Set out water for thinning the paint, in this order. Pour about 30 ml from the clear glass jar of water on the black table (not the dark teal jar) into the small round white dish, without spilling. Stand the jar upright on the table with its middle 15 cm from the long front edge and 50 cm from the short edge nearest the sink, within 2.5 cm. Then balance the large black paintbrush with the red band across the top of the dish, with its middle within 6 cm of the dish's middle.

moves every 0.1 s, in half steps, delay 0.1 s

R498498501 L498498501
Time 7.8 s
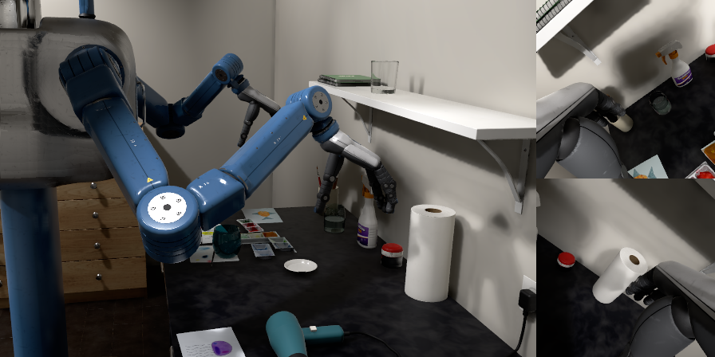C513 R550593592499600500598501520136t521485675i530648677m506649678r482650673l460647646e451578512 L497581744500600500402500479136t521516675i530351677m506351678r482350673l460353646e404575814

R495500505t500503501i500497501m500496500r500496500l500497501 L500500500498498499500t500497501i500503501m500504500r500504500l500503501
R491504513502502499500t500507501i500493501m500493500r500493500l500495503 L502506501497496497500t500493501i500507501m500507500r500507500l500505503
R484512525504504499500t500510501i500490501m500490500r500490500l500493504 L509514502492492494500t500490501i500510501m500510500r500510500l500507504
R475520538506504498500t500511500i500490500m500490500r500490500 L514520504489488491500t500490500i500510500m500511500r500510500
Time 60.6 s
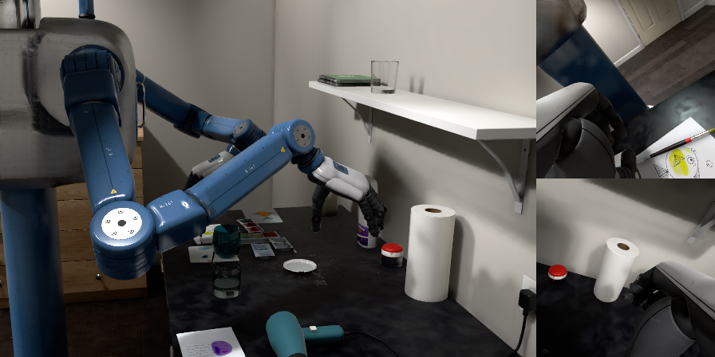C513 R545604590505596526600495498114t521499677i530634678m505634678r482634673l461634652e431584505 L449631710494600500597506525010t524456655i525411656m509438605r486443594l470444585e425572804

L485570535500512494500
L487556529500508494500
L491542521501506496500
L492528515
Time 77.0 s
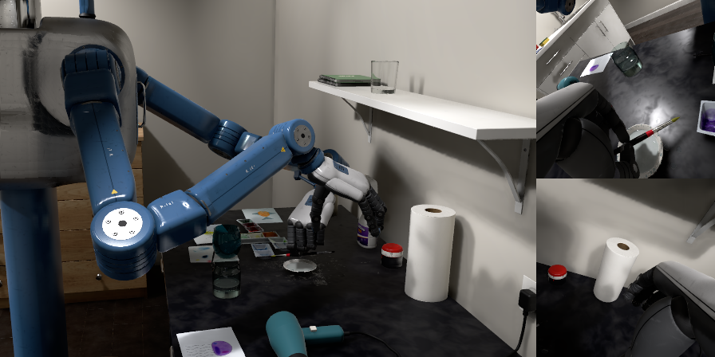C513 R545604590505596526600495498114t521499677i530634678m505634678r482634673l461634652e431584505 L525645643500600500554500584000t526447655i526423657m509436589r485439579l469441572e465579740

L494520500
L493520498
L493516498
L494514500
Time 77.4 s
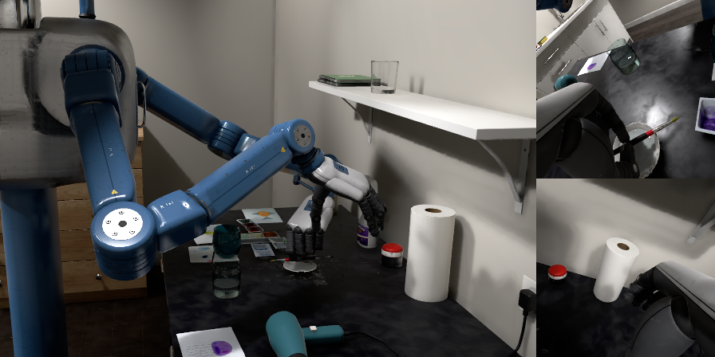C513 R545604590505596526600495498114t521499677i530634678m505634678r482634673l461634652e431584505 L524649643500600500554500584000t526447655i526423657m509436589r485439579l469441572e465580739

L494512502
L496508501
L496504499
Lt500497499i500503499
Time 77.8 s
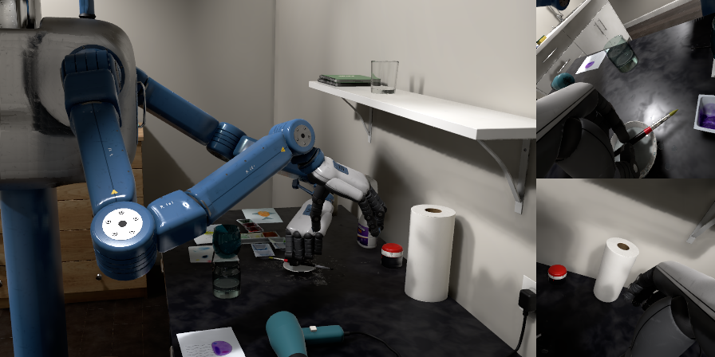C513 R545604590505596526600495498114t521499677i530634678m505633678r482634673l461634652e431584505 L524652643500600500554500584000t526447655i527423656m509436589r485439579l469441572e464581739

Lt500499500i500501500
Lt500501500i500499500
L499500502
Lt500502500i500498500
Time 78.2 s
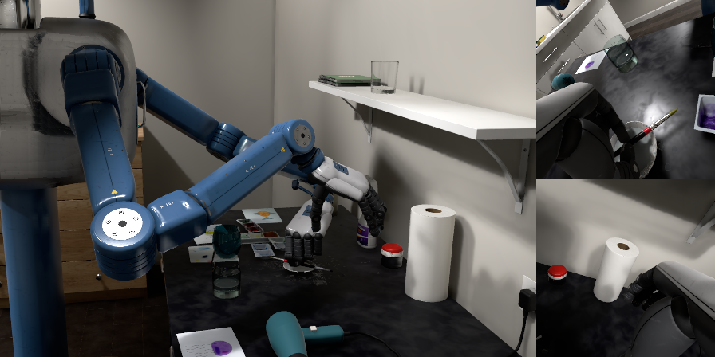C513 R545604590505596526600495498114t521499677i530634678m505633678r482634673l461634652e431584505 L524652642500600500554500584000t526447655i526423657m509436589r485439579l469441572e464581739

Li500498500
Lt500505500i499495500
Lt500507500i499490500m500502507r500502506l501503504
Lt499506500i499491500m500501508r500502505l500502504
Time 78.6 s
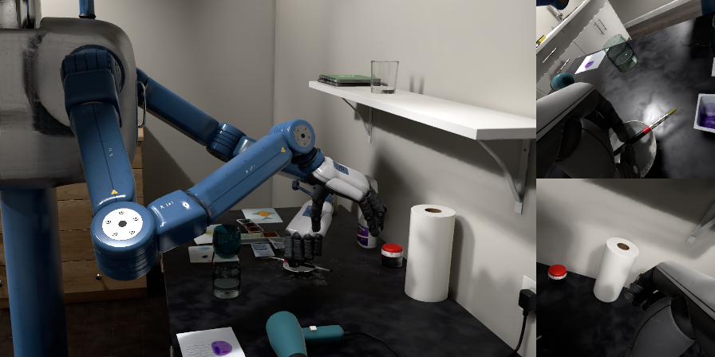C513 R545604590505596526600495498114t521499677i530634678m505633678r482634673l461634652e431584505 L524653642500600500554500584001t526450655i526420656m509436589r485439579l469441572e464582739

Lt499503500i499495500m500500508r501503509l500503508
Lm499500508r500500506l501501506
Lm499501507r500500505l501500504
Lm500500503r500500503l501500502
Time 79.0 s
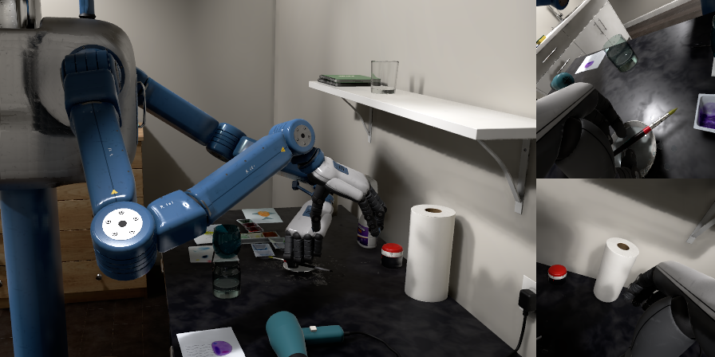C513 R545604590505596526600495498114t521499677i530634678m505633678r482634673l461634652e431584505 L524653642500600500554500584010t525456655i525412656m509437599r486442589l469444580e464582739

Lm500500503r500500503l501500503
Lr500501502
Lr500501502
Ll500500501
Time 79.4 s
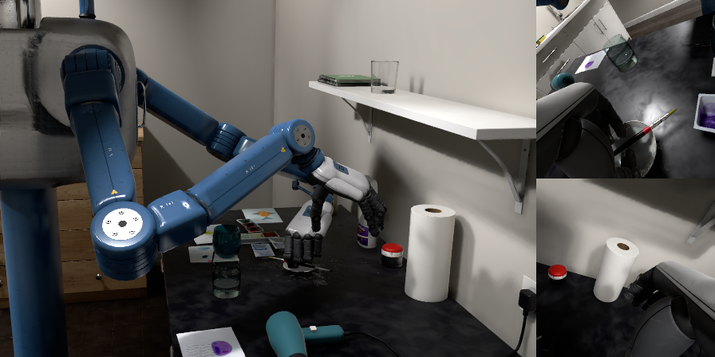C513 R545604590505596526600495498114t521499677i530634678m505633678r482634673l461634652e431584505 L524653642500600500554500584010t525456655i525411657m509438604r486442592l470444584e464581739

L498496501t500501500i500499500
L498488501t499505500i499495500
L496478501t499508500i499492500m500500501
L497460503t499510500i499490500
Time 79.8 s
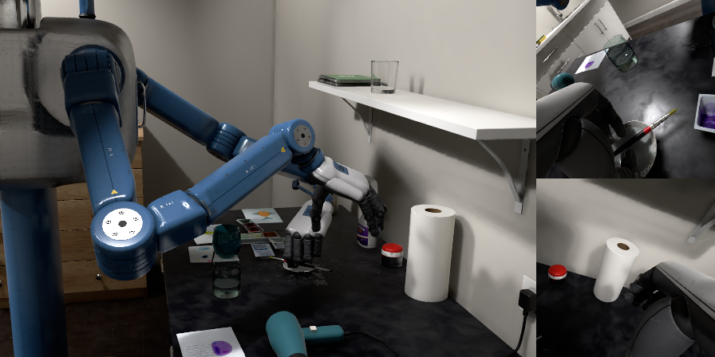C513 R545604590505596526600495498114t521499677i530634678m505633678r482634673l461634652e431584505 L524652642500600500554500584012t524457655i525409657m509438605r486443593l469444585e464581739

L496444507t498511505i498490505
L489428520t497511511i497490511
L479420535t496510516i498490516e504474545
L470422554t500509515i500496512e497474563
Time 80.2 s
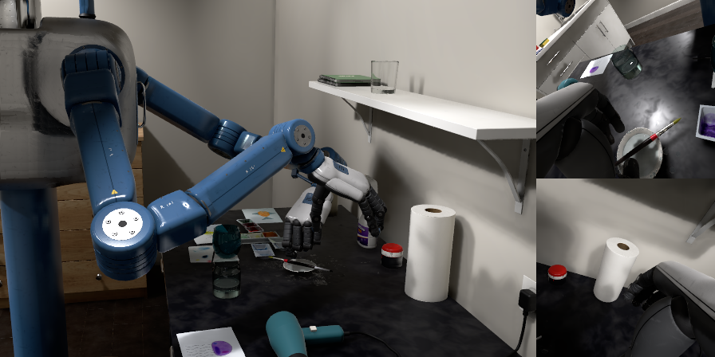C513 R545604590505596526600495498114t521499677i530634678m505634678r482634673l461634652e431584505 L523642644500600500554500584032t522471660i522396663m509438605r486443593l469444585e465579743

L463432569t501508510i501499507
L459444570t501503504i500498503
L462450565
L470460554
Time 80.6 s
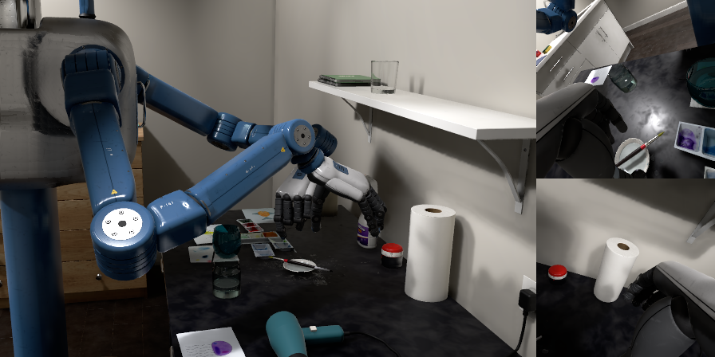C513 R545604590505596526600495498114t521499677i530634678m505634678r482634673l461634652e431584505 L516628656501600499554500584046t522481676i522390676m509438606r486443593l469444585e461575759

L475470544t501498499
L481480530t501499500
L487486520
L493492510
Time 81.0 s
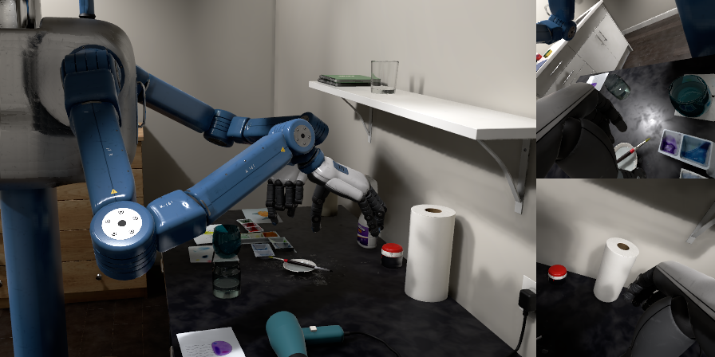C513 R545604590505596526600495498114t521499677i530634678m505634678r482634673l461634652e431584505 L511621665501600499554500584044t522479675i521388676m509438606r486443593l469444585e458573768

L497496505
hold
hold
hold
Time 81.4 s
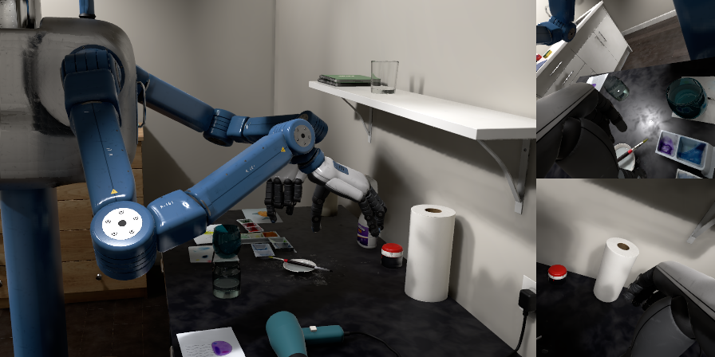C513 R545604590505596526600495498114t521499677i530634678m505633678r482634673l461634652e431584505 L510620667500600500554500584044t522479676i521388676m509438606r486443593l469444585e457573769

hold
hold
hold
hold
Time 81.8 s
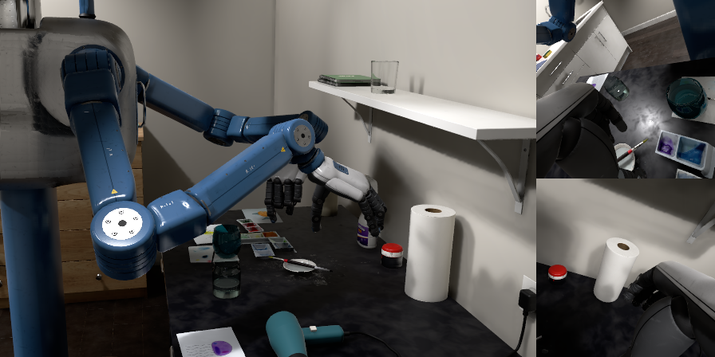C513 R545604590505596526600495498114t521499677i530634678m505634678r482634673l461634652e431584505 L510620667500600500554500584044t522479676i521388676m509438606r486443593l469444585e457573769

hold
hold
hold
hold
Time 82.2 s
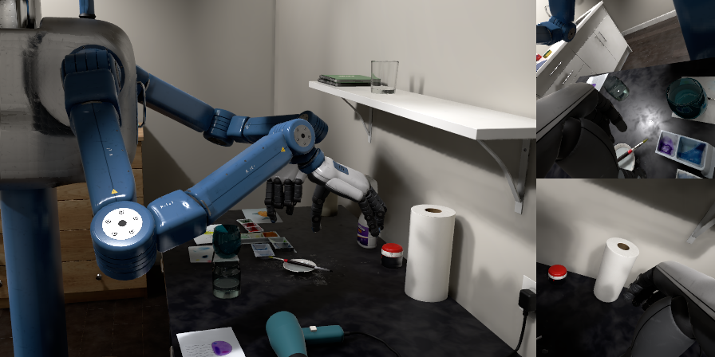C513 R545604590505596526600495498114t521499677i530634678m505634678r482634673l461634652e431584505 L510620667500600500554500584044t522479676i521388676m509438606r486443593l469444585e457573769

hold
hold
hold
hold
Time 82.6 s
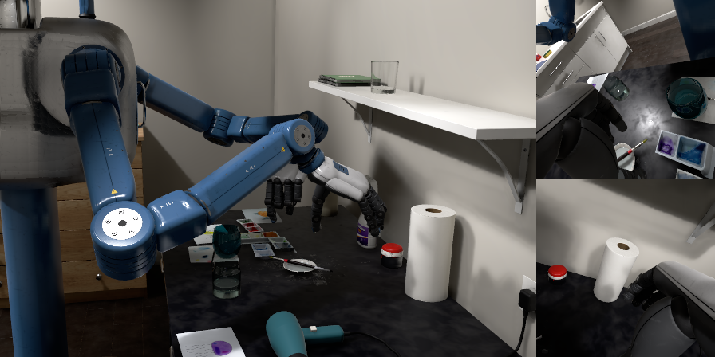C513 R545604590505596526600495498114t521499677i530634678m505634678r482634673l461634652e431584505 L510620667500600500554500584044t522479676i521388676m509438606r486443593l469444585e457573769

hold
hold
hold
hold
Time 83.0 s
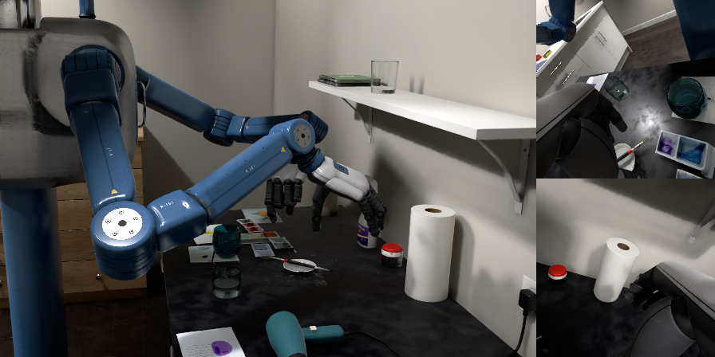C513 R545604590505596526600495498114t521499677i530634678m505634678r482634673l461634652e431584505 L510620666500600500554500584044t522479676i521388676m509438606r486443593l469444585e457573769

hold
hold
hold
hold
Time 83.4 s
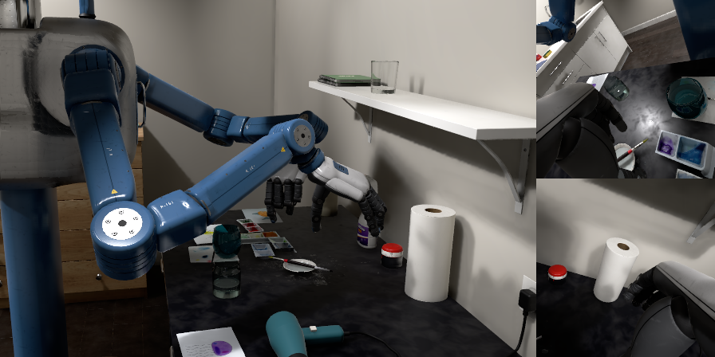C513 R545604590505596526600495498114t521499677i530634678m505633678r482634673l461634652e431584505 L510620667500600500554500584044t522479676i521388676m509438606r486443593l469444585e457573769

hold
hold
hold
hold
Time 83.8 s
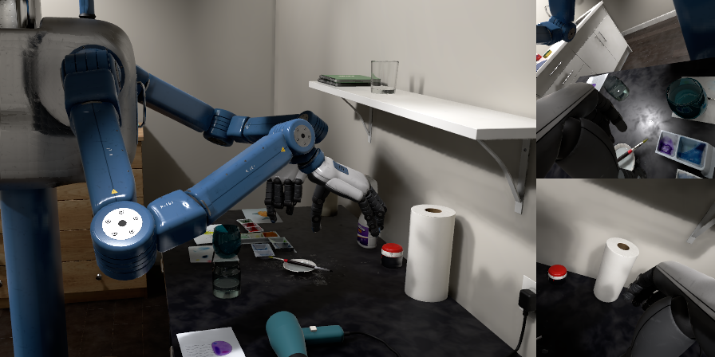C513 R545604590505596526600495498114t521499677i530634678m505634678r482634673l461634652e431584505 L510620667500600500554500584044t522479676i521388676m509438606r486443593l469444585e457573769

hold
hold
hold
hold
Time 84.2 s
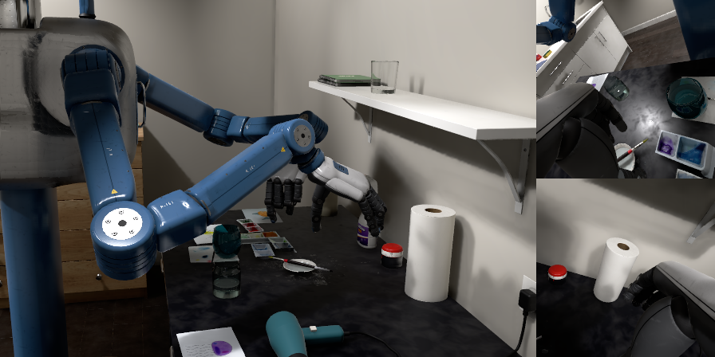C513 R545604590505596526600495498114t521499677i530634678m505633678r482634673l461634652e431584505 L510620667500600500554500584044t522479676i521388676m509438606r486443593l469444585e457573769

hold
hold
hold
hold
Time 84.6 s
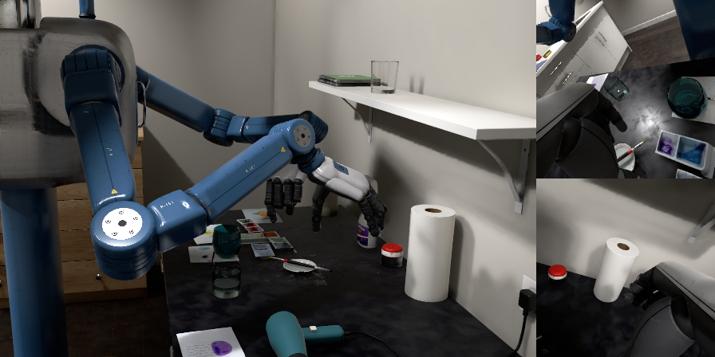C513 R545604590505596526600495498114t521499677i530634678m505634678r482634673l461634652e431584505 L510620667500600500554500584044t522479676i521388676m509438606r486443593l469444585e457573769

hold
hold
hold
hold
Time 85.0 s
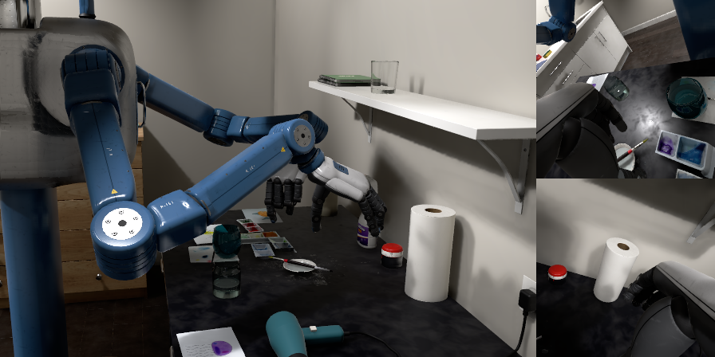C513 R545604590505596526600495498114t521499677i530634678m505633678r482634673l461634652e431584505 L510620667500600500554500584044t522479676i521388676m509438606r486443593l469444585e457573769

hold
hold
hold
hold
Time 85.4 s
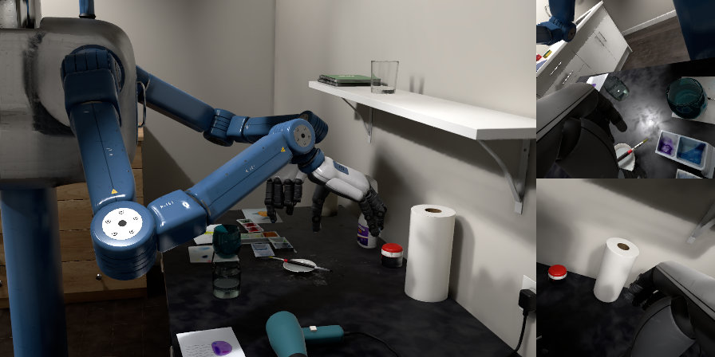C513 R545604590505596526600495498114t521499677i530634678m505634678r482634673l461634652e431584505 L510620667500600500554500584044t522479676i521388676m509438606r486443593l469444585e457573769

hold
hold
hold
hold
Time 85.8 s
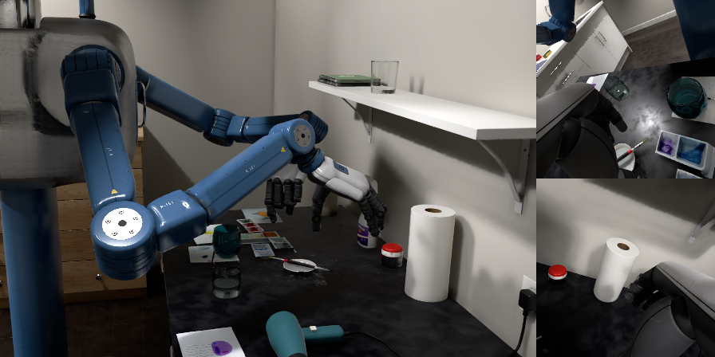C513 R545604590505596526600495498114t521499677i530634678m505633678r482634673l461634652e431584505 L510620667500600500554500584044t522479676i521388676m509438606r486443593l469444585e457573769

hold
hold
hold
hold
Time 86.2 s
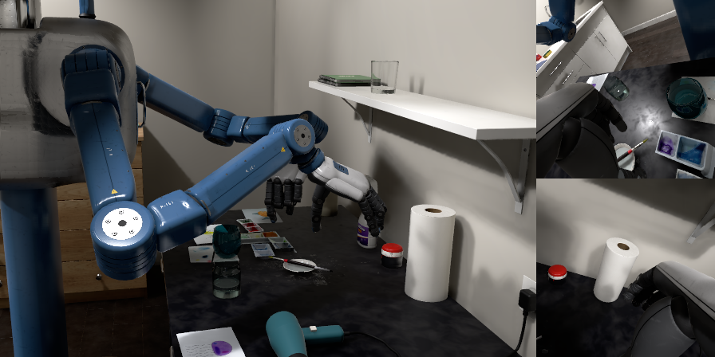C513 R545604590505596526600495498114t521499677i530634678m505633678r482634673l461634652e431584505 L510620667500600500554500584044t522479676i521388676m509438606r486443593l469444585e457573769

hold
hold
hold
hold
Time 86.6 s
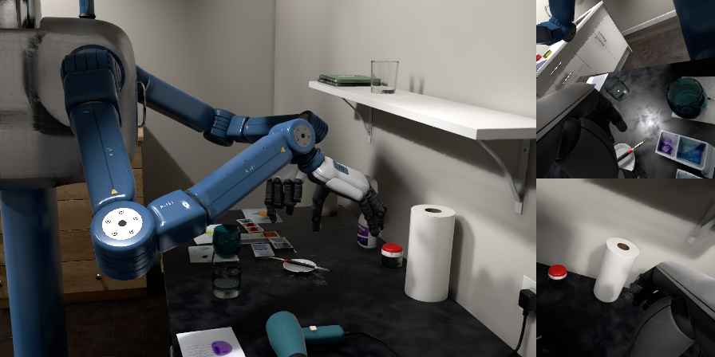C513 R545604590505596526600495498114t521499677i530634678m505634678r482634673l461634652e431584505 L510620667500600500554500584044t522479676i521388676m509438606r486443593l469444585e457573769

hold
hold
hold
hold
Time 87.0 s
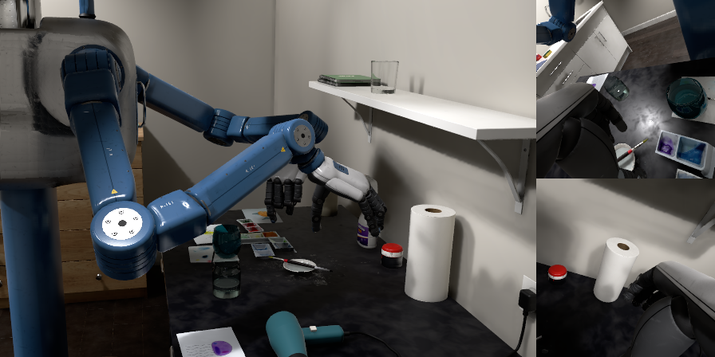C513 R545604590505596526600495498114t521499677i530634678m505634678r482634673l461634652e431584505 L510620667500600500554500584044t522479676i521388676m509438606r486443593l469444585e457573769

hold
hold
hold
hold
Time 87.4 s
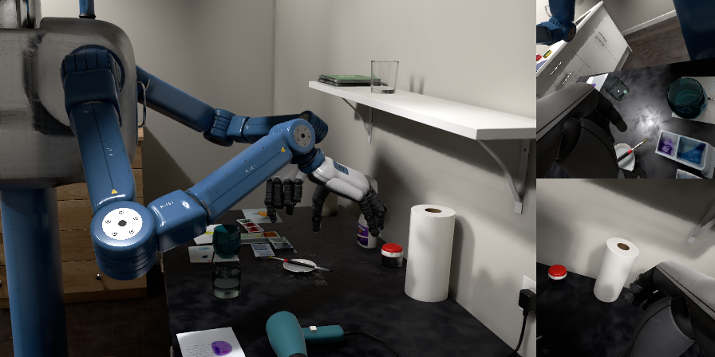C513 R545604590505596526600495498114t521499677i530634678m505634678r482634673l461634652e431584505 L510620667500600500554500584044t522479676i521388676m509438606r486443593l469444585e457573769

hold
hold
hold
hold
